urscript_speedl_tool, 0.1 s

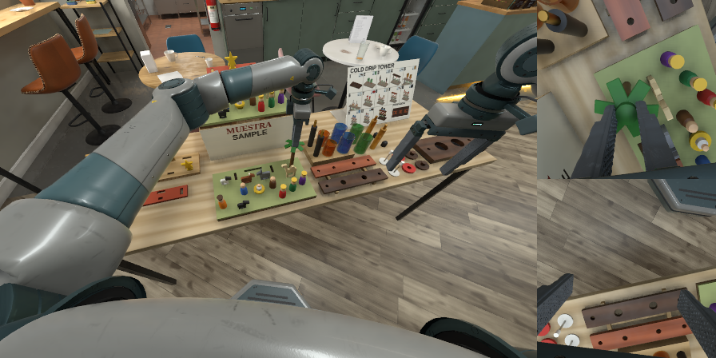R 394 359 309, 0 100 0, -99 0 11, 128. L 101 463 534, 0 100 0, -3 0 -100, 25. Base. Camera 639, 0 80 60, 100 0 0

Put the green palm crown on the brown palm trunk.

speedl(in_tool([0.000, 0.000, 0.000, 0.00, 0.00, 0.00]), a=5) # right
rq_move(0) # right
speedl(in_tool([0.001, 0.000, 0.020, 0.00, 0.00, 0.00]), a=5) # left
rq_move(255) # left
set_base([0.000, 0.000, 0.00])
